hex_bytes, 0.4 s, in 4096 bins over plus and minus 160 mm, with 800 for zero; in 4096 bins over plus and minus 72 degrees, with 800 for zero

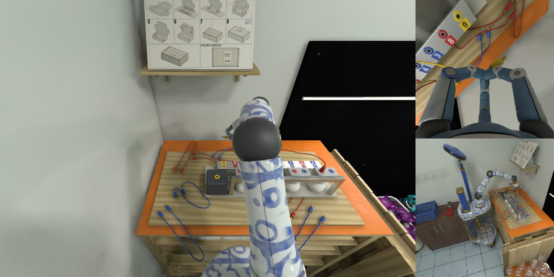R 126 534 640, -26 90 36, -31 -43 85, 0, tips 0 -6 133, 4 3 133, -7 4 134. Base. Head 0 40. Camera 1603, 0 64 76, 100 0 0

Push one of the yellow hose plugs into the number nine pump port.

AF45496EC9346834C2FFF8007DD82582380F8227D7813830800800800800800
